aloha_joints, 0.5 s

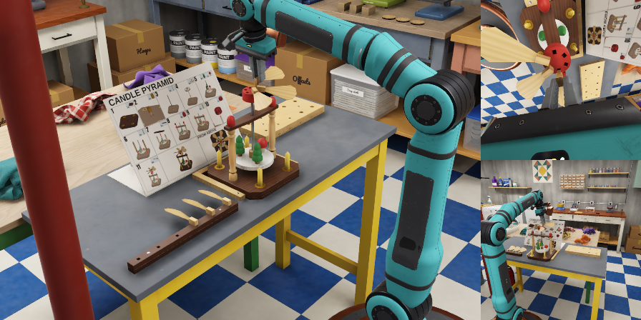R joints -1 -7 87 -11 96 89, 578 -31 315, 6 -20 -98, 100 1 6, 11. Base. Camera -463 1129 904, 61 -63 -48, -73 -68 -3
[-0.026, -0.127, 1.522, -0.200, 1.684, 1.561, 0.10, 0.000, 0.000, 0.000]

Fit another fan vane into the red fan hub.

[-0.029, -0.130, 1.545, -0.202, 1.664, 1.566, 0.00, 0.000, 0.000, 0.000]
